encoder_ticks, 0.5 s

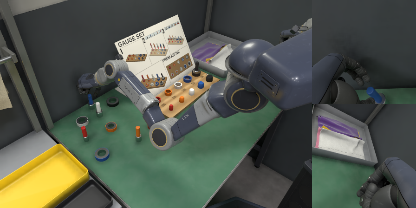R joints -11 37 40 122 -4 -113 -31, 450 -298 1032, 9 0 -100, 100 -4 9, 0, tips 21 44 80, 17 48 124, 6 43 74, -10 40 66, -22 39 60. L joints 50 44 -31 69 0 -61 38, 594 561 930, 24 10 -96, -58 -79 -23, 28, tips 15 -25 124, 24 -68 125, 7 -68 125, -10 -40 66, -21 -39 60. Torso joints 605. Base. Camera -311 602 1602, 71 -27 -65, -36 -93 0
1919,2466,2503,3438,2002,765,1694,0,21,44,80,17,48,124,6,43,74,-10,40,66,-22,39,60,2621,2550,1699,2829,2047,1353,2475,28,15,-25,124,24,-68,125,7,-68,125,-10,-40,66,-21,-39,60,605,0,0,2048

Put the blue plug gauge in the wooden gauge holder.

1919,2466,2503,3438,2002,765,1694,0,21,44,81,17,47,124,6,43,74,-10,40,66,-23,39,60,2614,2532,1699,2793,2031,1401,2487,28,15,-25,124,24,-67,125,7,-68,125,-10,-40,66,-21,-39,59,605,0,0,2048
